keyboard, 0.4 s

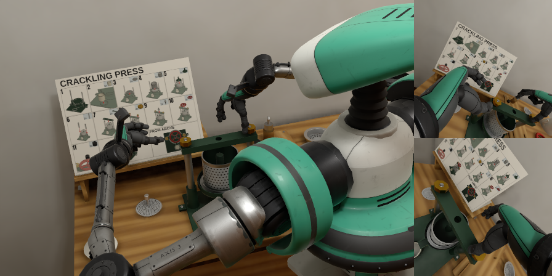R 25 720 1145, 0 100 0, -69 0 73, 85, tips 22 -3 124, 23 96 126, 7 96 126, -10 40 66, -21 39 60. L -196 656 1010, 67 42 61, 67 0 -74, 53, tips 14 -13 125, 23 -80 126, 6 -81 126, -10 -40 66, -21 -39 60. Base. Camera 977, -4 56 83, 100 7 0

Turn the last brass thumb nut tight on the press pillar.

R> d2 w20 x1 thumb -7 0 -1
